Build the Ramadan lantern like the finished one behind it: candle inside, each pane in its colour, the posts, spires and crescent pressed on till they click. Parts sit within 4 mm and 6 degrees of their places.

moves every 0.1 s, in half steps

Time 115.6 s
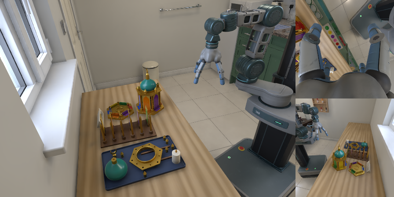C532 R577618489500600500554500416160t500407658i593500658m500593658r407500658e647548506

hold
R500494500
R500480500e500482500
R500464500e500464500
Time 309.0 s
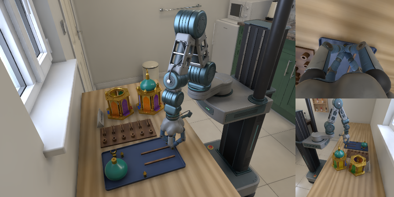C532 R520669419500600500471500404005t500487656i512500655m500511655r489500655e539538440

R486452518500504498500t500502499i497500499m500496498r504500498
R465454539500510498500t500503499i495500498m500495498r505500498
R459468545500512500500t500501502i501500503m500500502r500500502
R473486527i500500503
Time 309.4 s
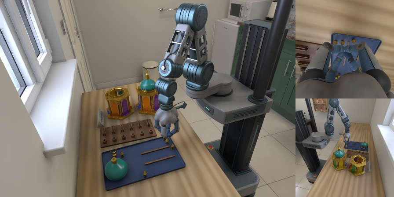C532 R514660426500600500465500406006t500487657i513500656m500512656r488500656e542534452

Rt500502502m500498502r501500502
Rt500505500i496500500m500496500r504500500
Rt500506500i495500500m500495500r505500500
Rt500503499i499500499m500498499r501500499
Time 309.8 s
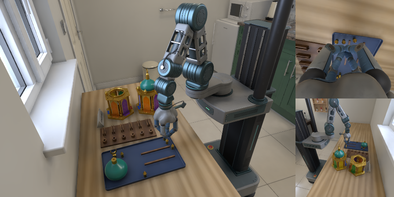C532 R514660426500600500465500406004t500489659i512500659m500511659r489500659e542534452

R510496488500496500500t500489499i510500499m500511499r489500499
R525492472500492500500
R531500465500490500500r491500499
R529516467500492500500
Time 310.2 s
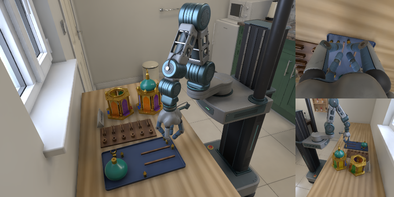C532 R518660421500600500470500405024t500478658i521500657m500521658r479500657e545534450

R518524476
R510522490500498500500
R502516498
R500512500
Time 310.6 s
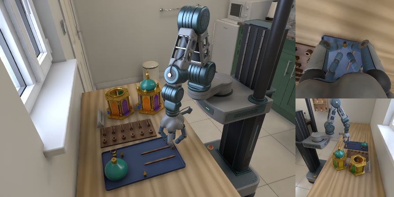C532 R520665419500600500471500404026t500478658i522500657m500522658r478500657e543536444

hold
hold
hold
hold
hold
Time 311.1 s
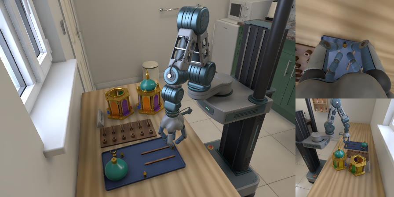C532 R520665419500600500471500404026t500478658i522500657m500522658r478500657e542536444

R500516502t500502500i499500500m500498500r501500500
R500532502t500505498i494500498m500493497r506500498
R500536500t500501500i499500500m500499500r501500500
R500530500t500505498i493500497m500493497r507500497
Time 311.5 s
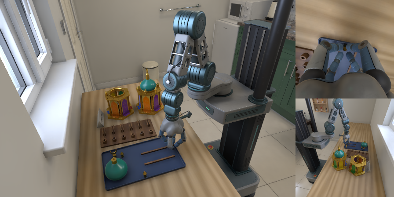C532 R520671419500600500471500404019t500481657i519500656m500519656r481500656e539538440

R502518500t500499501i501500501m500501501r499500501
Rm500501501
R500500500
Rt500505500i497500501m500497501r503500501
hold
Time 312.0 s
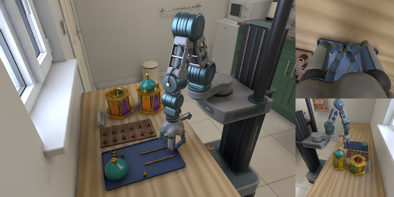C532 R521673419500600500471500404019t500481658i519500657m500519657r481500657e537540438

Ri495500500m500495500r505500500
Rt500501500i495500500m500499500r505500500
Rt500501499i498500499m500498499r501500499
Rt500506497i492500496m500491496r507500496
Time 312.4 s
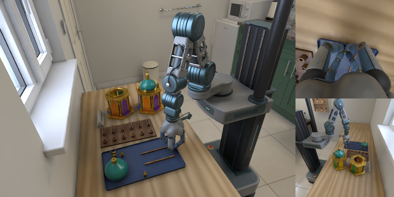C532 R520673419500600500471500404014t500484658i516500658m500517658r484500658e537540438

Rt500511495i486500492m500485492r514500492
Rt500513493i481500489m500481489r518500489
Rt500512494i482500490
Rt500511494m500482490r517500491
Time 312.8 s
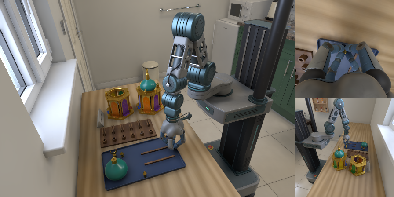C532 R520673419500600500471500404010t500486657i515500657m500515657r486500657e537540438

hold
hold
R500488500
R498472500
